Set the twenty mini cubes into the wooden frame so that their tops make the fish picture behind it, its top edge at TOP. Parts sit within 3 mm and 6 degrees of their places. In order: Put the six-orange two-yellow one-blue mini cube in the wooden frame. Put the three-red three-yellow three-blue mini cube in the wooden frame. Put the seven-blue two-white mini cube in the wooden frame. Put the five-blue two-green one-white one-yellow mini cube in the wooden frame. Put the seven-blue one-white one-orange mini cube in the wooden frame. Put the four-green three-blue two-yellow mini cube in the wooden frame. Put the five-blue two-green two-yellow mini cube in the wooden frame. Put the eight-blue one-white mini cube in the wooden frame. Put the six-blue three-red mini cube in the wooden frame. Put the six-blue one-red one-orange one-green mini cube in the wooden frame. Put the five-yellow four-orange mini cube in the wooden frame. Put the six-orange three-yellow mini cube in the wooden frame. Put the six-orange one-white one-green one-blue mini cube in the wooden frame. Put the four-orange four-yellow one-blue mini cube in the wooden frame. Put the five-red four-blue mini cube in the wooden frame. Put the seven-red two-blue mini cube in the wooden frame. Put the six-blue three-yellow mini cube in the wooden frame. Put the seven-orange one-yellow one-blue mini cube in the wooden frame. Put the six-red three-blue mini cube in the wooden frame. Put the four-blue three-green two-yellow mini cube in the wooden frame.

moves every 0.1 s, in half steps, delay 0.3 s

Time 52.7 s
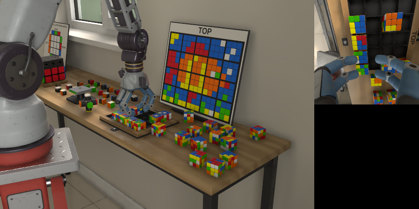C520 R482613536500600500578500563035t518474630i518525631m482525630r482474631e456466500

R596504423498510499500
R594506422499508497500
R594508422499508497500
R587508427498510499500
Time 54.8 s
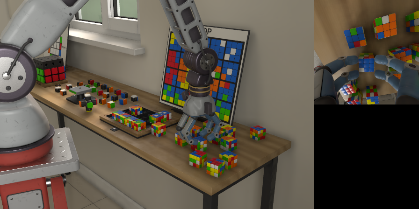C520 R531621495500600500588500548030t518477630i518524631m482524630r482476631e488476476

R500478500t500504497i500491495m500493496r500508495
R500462500i500492496r500508496
R498452504500496500500t500503499i500495498m500496499r500505498
R489454519500484500500
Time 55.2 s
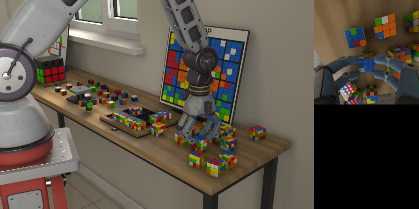C520 R531619495500600500588500548029t518478630i518522631m482522630r482478631e487475476

R478464539499466502500m500496498
R467476564499446502500
R459482582500428500500
R450490596500418500500
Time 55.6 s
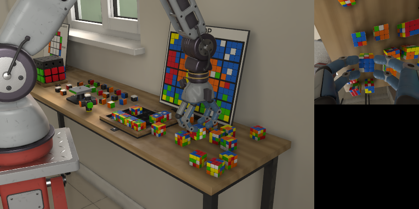C520 R530611497500600500585500552029t518478630i518522631m482522630r482478631e482470475

R447494599500414500500t500504498i500493497m500494498r500507497
R446498601500414500500i500492497r500508497
R449500600502412501500i500492496m500493497
R448502602502412501500
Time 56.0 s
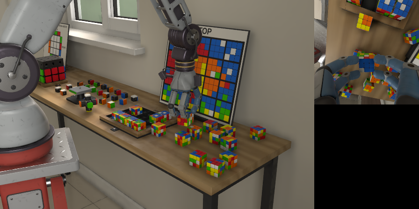C520 R520607516500600499543501590029t518478630i518522631m482522630r482478631e474468483

R449504600500414500500r500508496
R450506592500420500500
R457508581499430502500
R468506562502446501500
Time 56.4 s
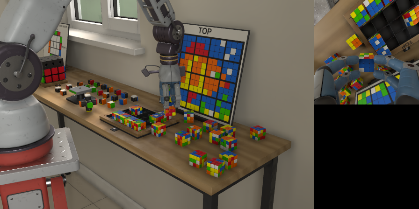C520 R509607537500600500479501598029t518478630i518522630m482522630r482478631e468470494

R477506542502464501500
R489500519502482501500i500493497m500494498r500507497
R497500507t500503499i500495498m500496499r500505498
hold
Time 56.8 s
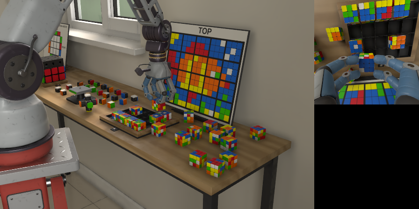C520 R500609553500600499437501578029t518478630i518522630m482522630r482478631e463473504

Rm500496498
hold
R502508501
R502516501500502500500
R500530500
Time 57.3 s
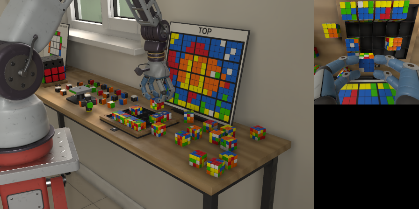C520 R500609555500600500433500575029t518478630i518522631m482522630r482478631e462474505

R501538498
R500536500
R500528500t500502499i500496498m500497499r500504498
R500518500t500501500i500499500m500499500r500501500
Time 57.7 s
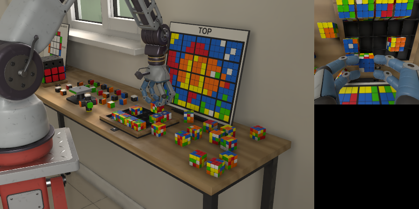C520 R500612555500600500434500575029t518478630i518522631m482522630r482478631e463476507

R500510500t500499500i500501500m500501500r500499500
hold
Rt500498500i500502500m500502500r500498500
Rt500498500
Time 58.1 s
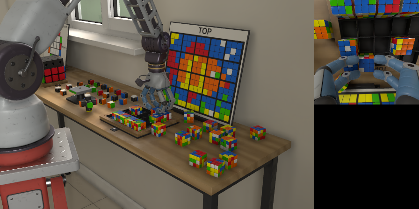C520 R500619555500600500434500575029t518478631i518522631m482522630r482478631e465480509

Rt500498500i500502500r500498500
Rm500501500r500498500
R500492500r500498500
R503482497r500498500
R518476488500502500500r500499500
R539478476
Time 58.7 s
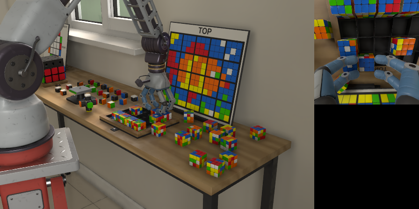C520 R500619555500600500434500575034t518475630i518525631m482524630r482476631e466480510

R559482456500504500500m500501500
R575490441
R582494429500504500500
R584496421500506500500
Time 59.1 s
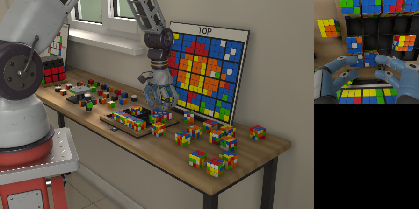C520 R502615553500600500435500576035t518475630i518525631m482525630r482474631e467478506

R582496416498506499500
R582498416498506499500
R582500416
R582500416500506500500
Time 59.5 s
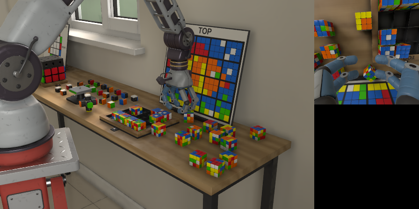C520 R521613538499600500437499578035t518475630i518525631m482526630r482474631e475477497

R583500419
R585500422499506497500
R591502429499506497500
R598504439
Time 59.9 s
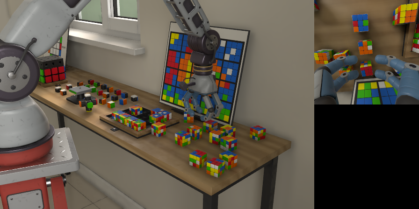C520 R538613520499600500441499580035t518475630i518525631m482526630r482474631e485479487

R604506463500504500500
R606508493500506500500
R591510528498506499500
R569510551499504497500
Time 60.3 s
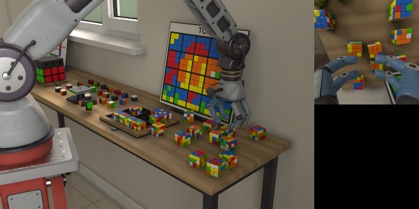C520 R555613506499600500443500582035t518475630i518525631m482526630r482474631e495484478

R546508554501502498500
R528504541501502498500
R512502523
hold
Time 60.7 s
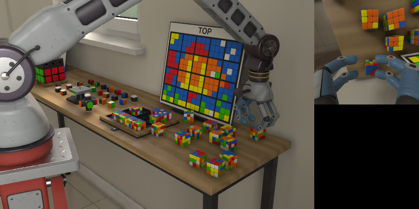C520 R577615509499600500446500584035t518475630i518525631m482526630r482474631e504499480

hold
hold
R500516500
R500530500
R500528500
